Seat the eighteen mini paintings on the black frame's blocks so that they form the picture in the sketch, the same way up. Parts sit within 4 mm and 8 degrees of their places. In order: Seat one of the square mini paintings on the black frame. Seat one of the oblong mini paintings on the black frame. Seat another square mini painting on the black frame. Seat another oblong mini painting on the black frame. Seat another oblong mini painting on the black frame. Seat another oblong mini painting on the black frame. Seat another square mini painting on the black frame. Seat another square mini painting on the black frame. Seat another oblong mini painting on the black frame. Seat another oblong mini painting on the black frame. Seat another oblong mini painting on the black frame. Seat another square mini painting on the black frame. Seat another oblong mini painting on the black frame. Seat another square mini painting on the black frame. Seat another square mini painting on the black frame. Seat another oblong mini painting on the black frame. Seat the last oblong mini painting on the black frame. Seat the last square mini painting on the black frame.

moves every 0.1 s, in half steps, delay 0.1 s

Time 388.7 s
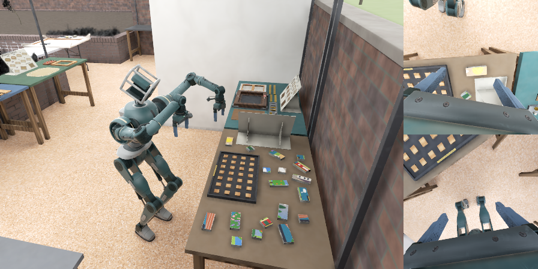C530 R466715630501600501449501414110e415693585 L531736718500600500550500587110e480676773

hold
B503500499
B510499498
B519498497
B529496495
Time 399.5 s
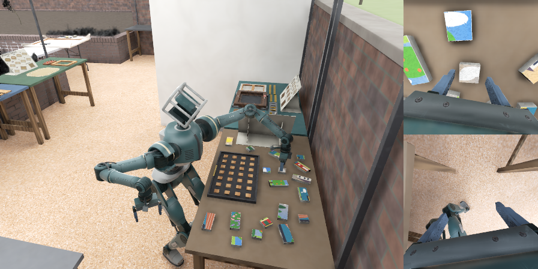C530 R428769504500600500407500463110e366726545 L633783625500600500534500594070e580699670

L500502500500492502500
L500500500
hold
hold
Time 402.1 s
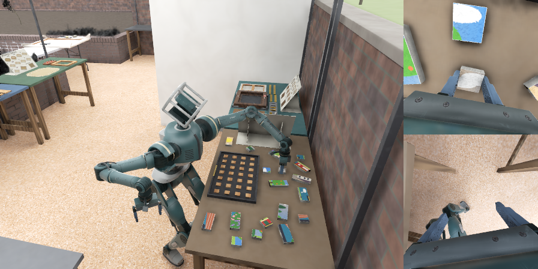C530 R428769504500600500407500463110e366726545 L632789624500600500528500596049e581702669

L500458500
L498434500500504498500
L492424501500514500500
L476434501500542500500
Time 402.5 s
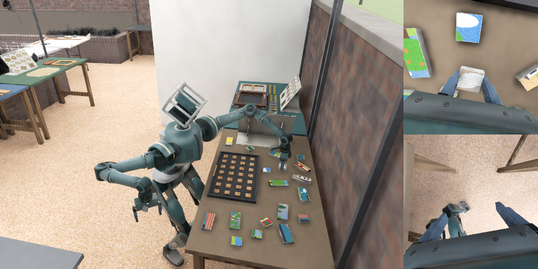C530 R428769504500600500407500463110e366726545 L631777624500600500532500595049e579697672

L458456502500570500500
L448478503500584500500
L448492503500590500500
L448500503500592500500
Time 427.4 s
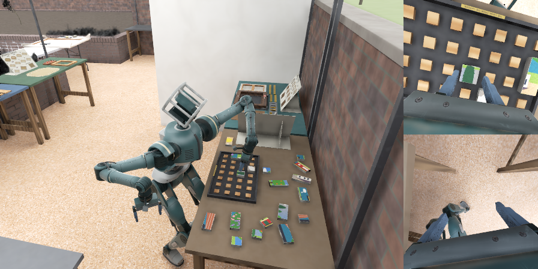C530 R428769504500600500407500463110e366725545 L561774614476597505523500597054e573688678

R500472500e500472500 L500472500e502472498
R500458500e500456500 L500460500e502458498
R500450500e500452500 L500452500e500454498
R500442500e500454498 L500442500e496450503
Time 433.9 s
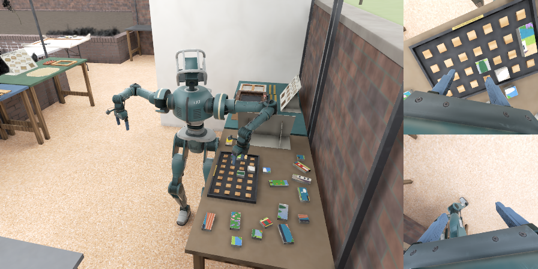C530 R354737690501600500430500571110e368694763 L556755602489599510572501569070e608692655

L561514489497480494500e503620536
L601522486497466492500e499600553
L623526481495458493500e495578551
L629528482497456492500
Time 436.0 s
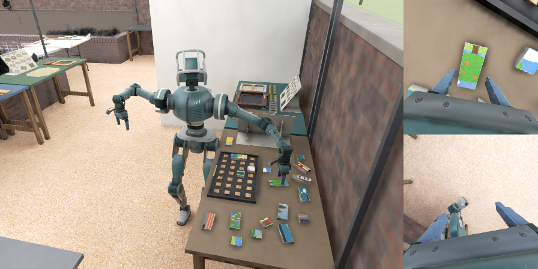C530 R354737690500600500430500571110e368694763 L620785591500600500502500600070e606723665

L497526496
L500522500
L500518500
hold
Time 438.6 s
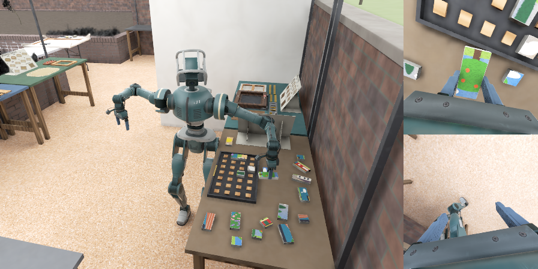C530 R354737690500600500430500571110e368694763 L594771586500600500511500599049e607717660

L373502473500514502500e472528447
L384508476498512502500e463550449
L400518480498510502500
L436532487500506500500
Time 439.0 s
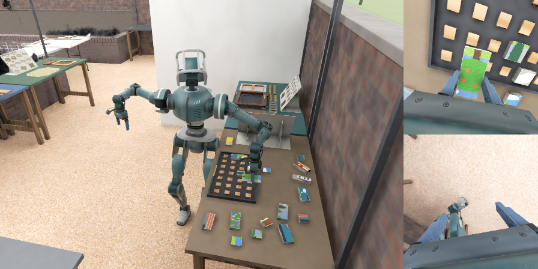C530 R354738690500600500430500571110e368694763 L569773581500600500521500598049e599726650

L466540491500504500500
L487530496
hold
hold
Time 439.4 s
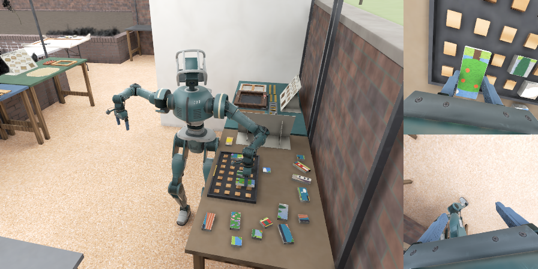C530 R354737690500600500430500571110e368694763 L565779580500600500522500597049e596730648

hold
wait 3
L494520501
L490540501
L492542501
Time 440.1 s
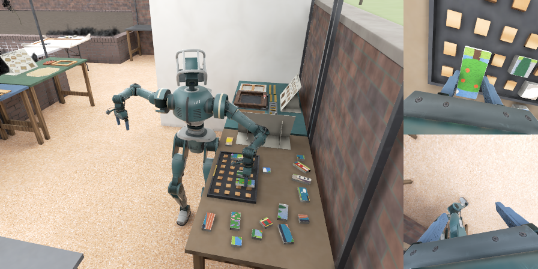C530 R354737690500600500430500571110e368694763 L564781580500600500522500597049e596732648

L498530500
L500520500
L500516500
hold
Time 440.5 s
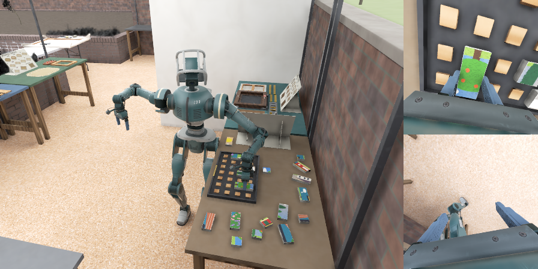C530 R354737690500600500430500571110e368694763 L563787580500600500522500597049e595734649

hold
L500502500
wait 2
L500502500500502500510
L500502500500502500505
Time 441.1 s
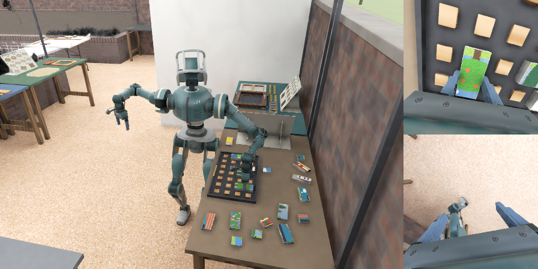C530 R354737690500600500430500571110e368694763 L563788580500600500523500597049e595734649

hold
hold
L500488500
L500470500
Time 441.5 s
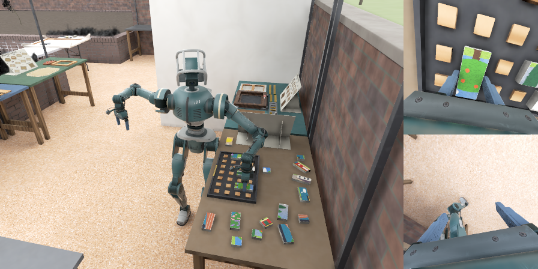C530 R354737690500600500430500571110e368694763 L563788581500600500523500597054e595733649

L504448501500502500500
L508428503500508500500
L527432508502530502500
L555458517503562504500
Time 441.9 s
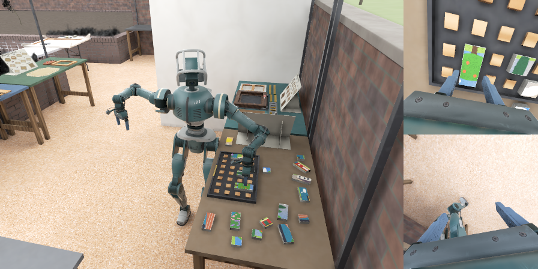C530 R354738690500600500430500571110e368694763 L566774581499600500533500594054e598727649

L576482522503584504516
L582494523505590503500
L584498523506592503500
L584500523506594503500
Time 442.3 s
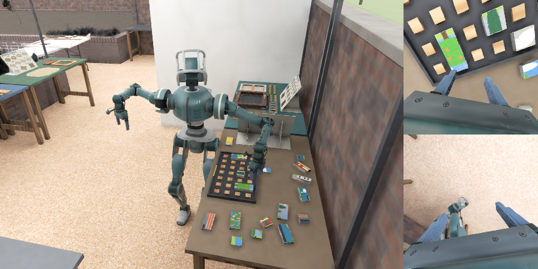C530 R354737690500600500430500571110e368694763 L583772586497600505583500556070e606713655

L584500523506594501500e514456516
L586500522506594501500e509482519
L586502524506594499500
L588502524506592497500
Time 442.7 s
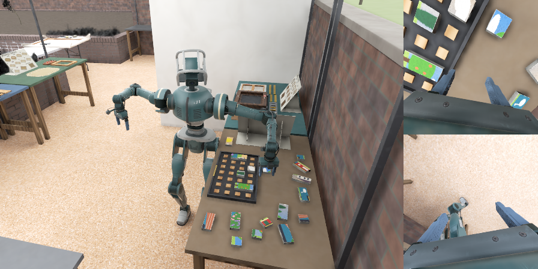C530 R354737690500600500430500571110e368694763 L602772591500600510599501489070e609708660

L588500522505592495500
L590500520505594493500
L590500520505594493500
L590500520505594491500
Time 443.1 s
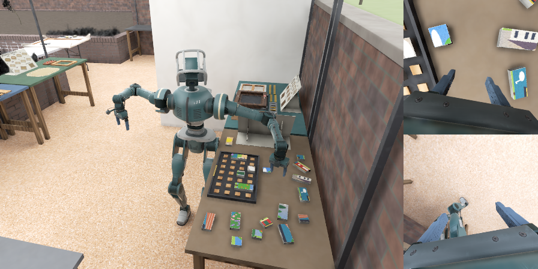C530 R354737690500600500430500571110e368694763 L621772595510599510569500428070e609711664

L590500520503592492500e502512532
L587500518503592492500e502510532
L587500516501592490500e501512534
L587500516501592490500e500512530
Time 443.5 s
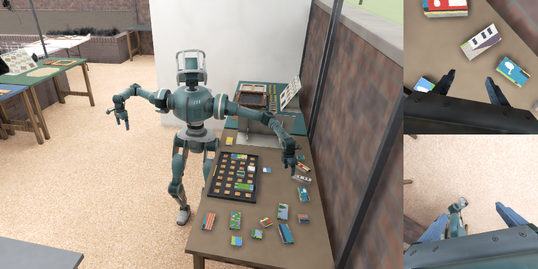C530 R354737690500600500430500571110e368694763 L640772599519598501508500400070e610714671

L579510515499586490500e500510528
L566526511499576492500
L547540508499554494500
L525548503499528496500
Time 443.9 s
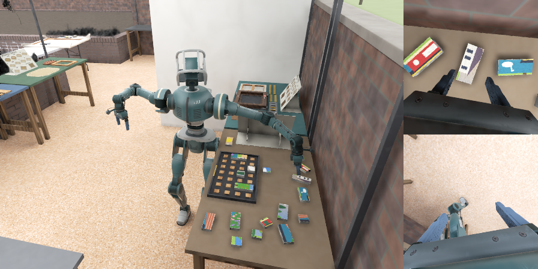C530 R354737690500600500430500571110e368694763 L655777602521597490455500411070e610716675

L508540501
L500520500
L498504500498500500500
hold
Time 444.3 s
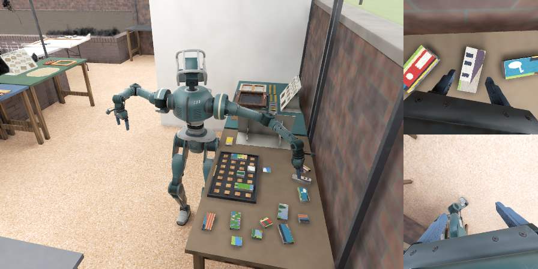C530 R354737690500600500430500571110e368694763 L656782602521597488451500413070e609717674

L500500500
hold
hold
L504510497
L509522495500498500500
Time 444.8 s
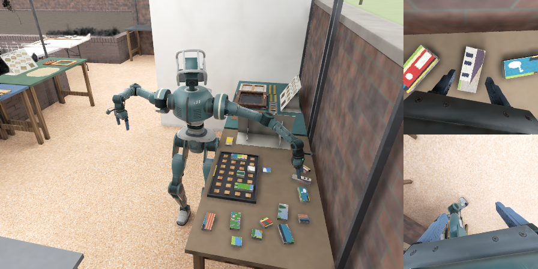C530 R354737690500600500430500571110e368694763 L656782602521597488451500413070e609717674

L507528495
L502526498
L500520500
L500516500
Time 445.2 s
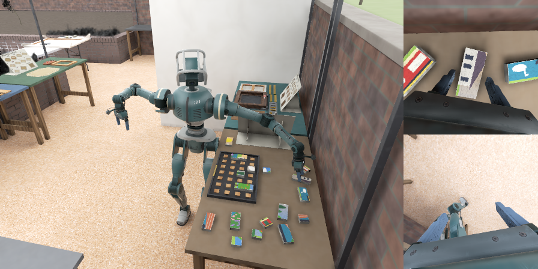C530 R354737690500600500430500571110e368694763 L657788602521597488452500412070e609718672

L500510500
L500504500
hold
L500500500500500500473
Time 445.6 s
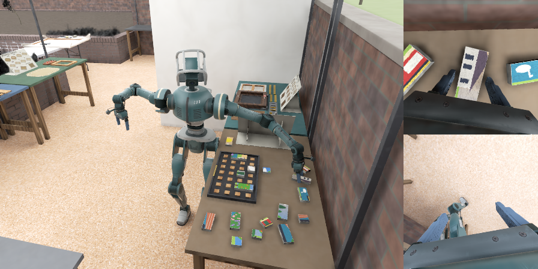C530 R354737690500600500430500571110e368694763 L657789602521597488452500412070e609718671

hold
hold
hold
hold
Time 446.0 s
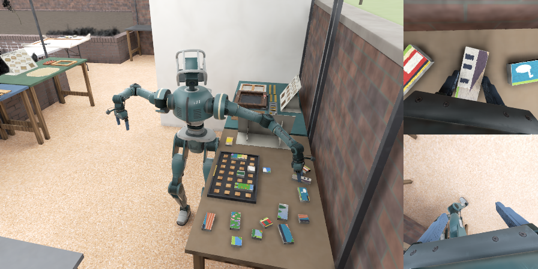C530 R354737690500600500430500571110e368694763 L657789602521597488452500412049e609718671

hold
L500500500500500500492
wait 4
L500478500
L498456500
L492434501500496500500
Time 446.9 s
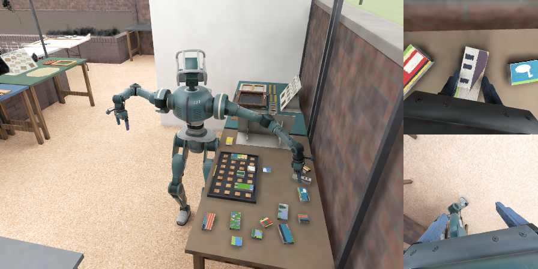C530 R354737690500600500430500571110e368694763 L657786602521597488452499412049e609717673

L478424503502488500500
L438438507502466502500
L399464512500444502500
L377486515500434500500
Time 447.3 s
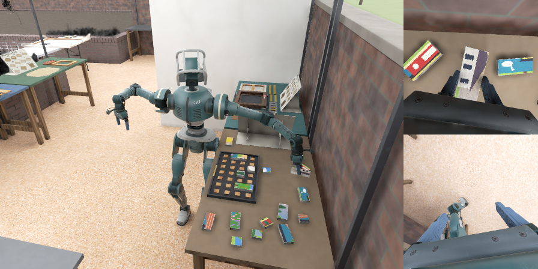C530 R354737690500600500430500571110e368694763 L648773602523597492468500405049e609718678

L371496518500430502500e497510508
L368502524501428504500
L369504532503426504500
L370504540503426504500
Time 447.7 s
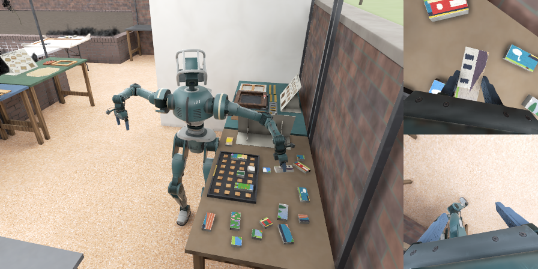C530 R354737690500600500430500571110e368694763 L620771607524597504520499402049e608721679

L371502548501426504500e498504498
L375502558500426502500e505486503
L378502565502426502500e507486507
L381504571503428504500e503494508
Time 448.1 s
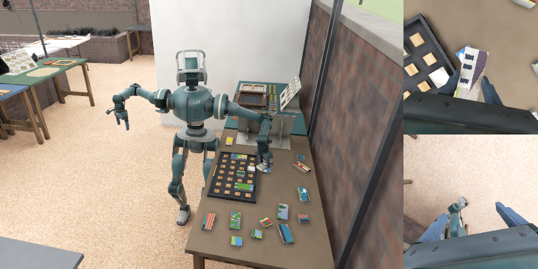C530 R354737690500600500430500571110e368694763 L593771618519597515568498427049e609720680

L385504571501430504500e499504510
L396514565501436504500e495510509
L412526553503448504500e503498504
L444540534503466504500e504490497
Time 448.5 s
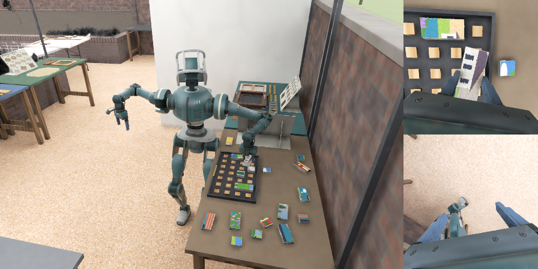C530 R354737690500600500430500571110e368694763 L571773632509597522594499467049e608720681

L474546516500484502500
L491532505500494502500
hold
L498502500
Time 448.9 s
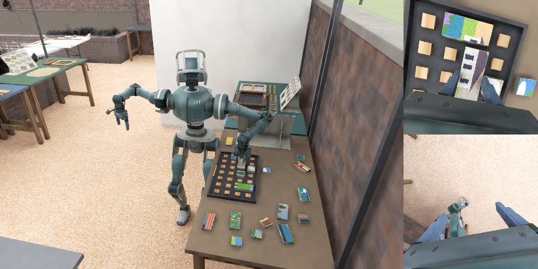C530 R354737690500600500430500571110e368694763 L565780635506597524597500478049e609720681

hold
hold
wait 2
L505510503
L509520507
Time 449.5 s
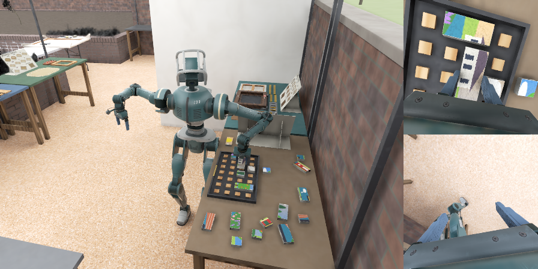C530 R354737690500600500430500571110e368694763 L565781635505597523597500477049e609720681

L507524507
L502522502
L502520500
L500516500
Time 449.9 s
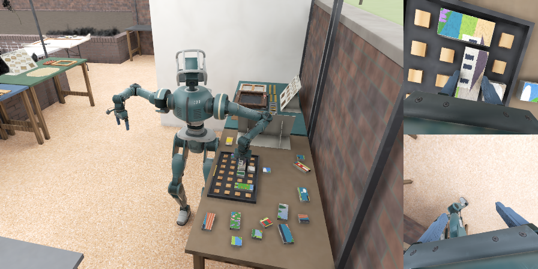C530 R354737690500600500430500571110e368694763 L567786636505597524597500477049e608720682

hold
L500504500
hold
hold
hold
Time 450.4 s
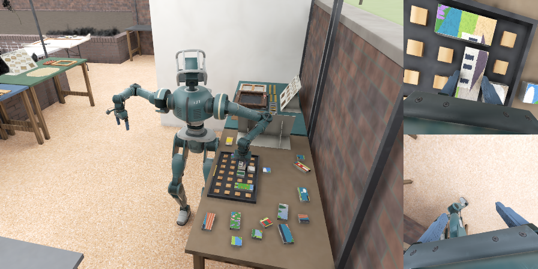C530 R354738690500600500430500571110e368694763 L567787636506597524597500477049e608720682

L500500500500500500500
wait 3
L500500500500500500510
L500500500500500500505
hold
hold
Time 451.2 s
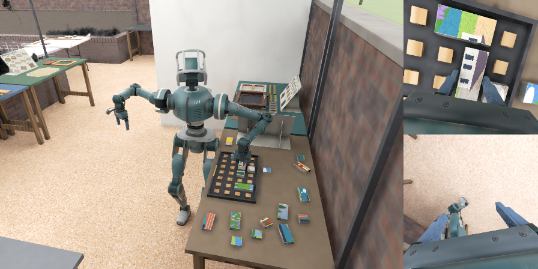C530 R354737690500600500430500571110e368694763 L567787636506597524597500477054e608720682

L500494500
L500476500498500500500
L498456498
L495434495498502502500
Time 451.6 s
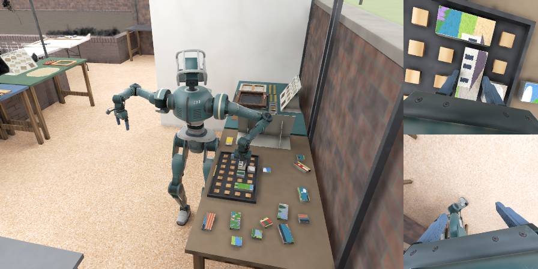C530 R354737690500600500430500571110e368694763 L567783636506597523597500477054e608720683

L491420481498506500500
L478414457496516501500
L466414432494526503516
L460416419492530503500
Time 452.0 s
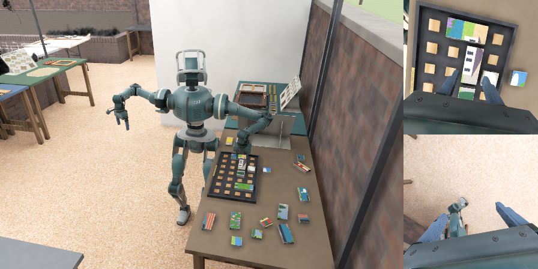C530 R354737690500600500430500571110e368694763 L563766629506598520595500469054e610714671

L458420419492530503500
L461426425492528503500
L464434432493526505500
L470446444495522505500e475422451
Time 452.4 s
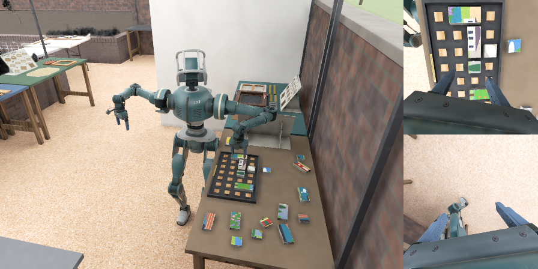C530 R354737690500600500430500571110e368694763 L555749612508599513586500449070e607689652

L478462459496516503500
L489482479
hold
hold
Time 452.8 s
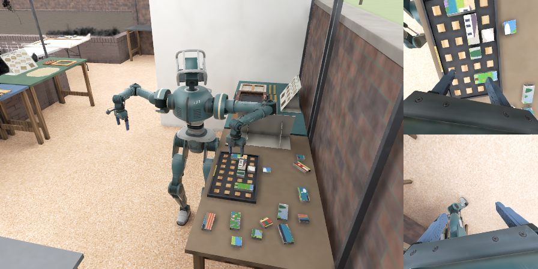C530 R354738690500600500430500571110e368694763 L551742605508599510581500442070e604682647

hold
R500502500 L500504500
R500510500e500512500 L500512500e500512500
R500524500e500526500 L500524500e500526502
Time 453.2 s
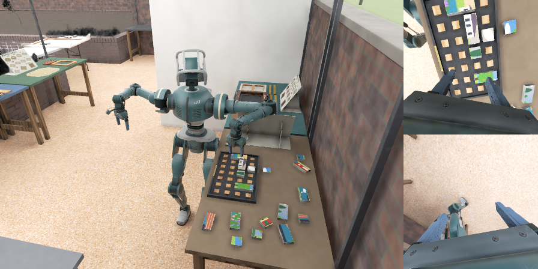C530 R354738690500600500430500571110e368695763 L551743605507599510581500442070e604683647

R500538500e500540500 L500536500e500540502
R500548500e500550500 L500548500e500550502
R500556500e500550500 L500556500e502550500
R500554500e500542502 L500554500e500544500
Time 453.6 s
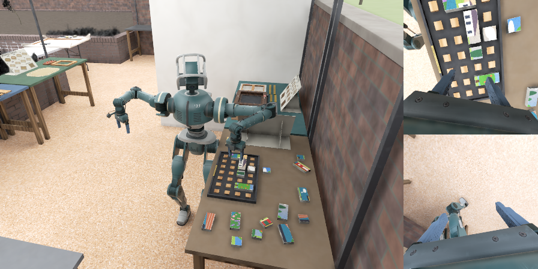C530 R354747690500600500430500571110e368704763 L551752605507599510581500442070e604693647

R500548500e500540502 L500550500e500542500
R500544500e500542500 L500544500e500544502
R500542500e500544500 L500542500e500544502
R500542500e500546500 L500542500e500546502
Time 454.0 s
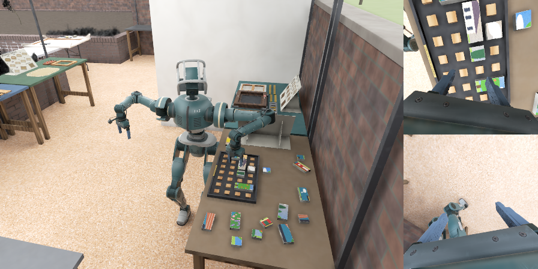C530 R354758690500600500430500571110e368713764 L551763605507599510581500442070e604702647

R500544500e500546500 L500544500e500546502
R500546500e500546500 L500546500e500546500
R500542500e500546498 L500542500e500546502
R500532500e498546498 L500532500e500542502
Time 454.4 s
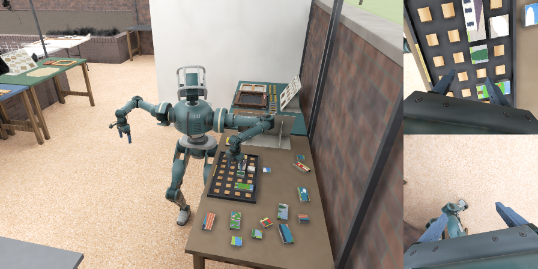C530 R354767690500600500430500571110e368723764 L551772605507599510581500442070e604712647

R500516498e498530498 L500516500e500528500
Le500508500
R500502500
hold
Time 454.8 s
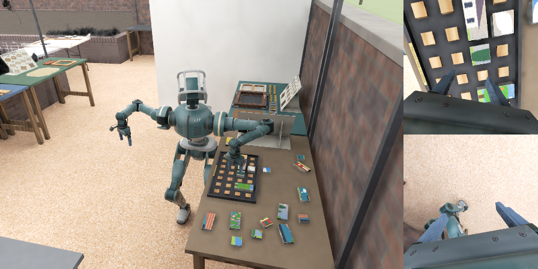C530 R354770690500600500430500571110e368727763 L551775605507599510581500442070e604716648

L500502500
hold
R500496500 L500498500
R500486500e500486500 L500488500e502488502
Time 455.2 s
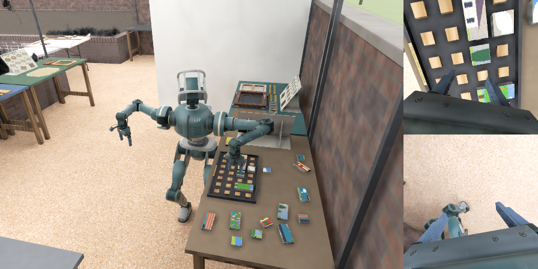C530 R354770690500600500430500571110e368727763 L551775605507599510581500442070e604716648

R500474500e500470502 L500472500e500472500
R500462500e500460500 L500460500e500462500
R500452500e500460500 L500452500e500460502
R500458500e500466498 L500460500e500464502
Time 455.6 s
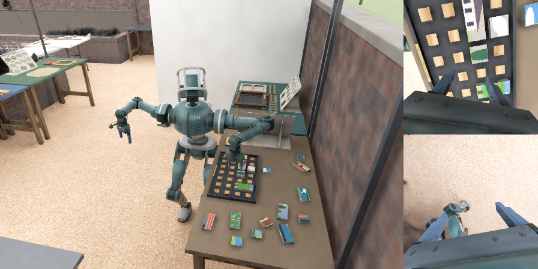C530 R354762690500600500430500571110e368720763 L551767605507599510581500442070e604708648

R500468500e500472500 L500468500e500470500
R500472500e500472500 L500472500e502470500
R500464500e500462500 L500464500e502462500
R500458500e500454500 L500458500e500456500
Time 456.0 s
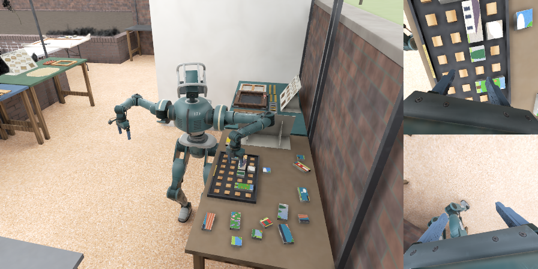C530 R354755690500600500430500571110e368713763 L551759605507599510581500442070e604701648

R500458500e500456500 L500458500e500458502
R500466500e500466500 L500466500e500466500
R500468500e500468500 L500468500e500466500
R500466500e500466500 L500466500e500464500
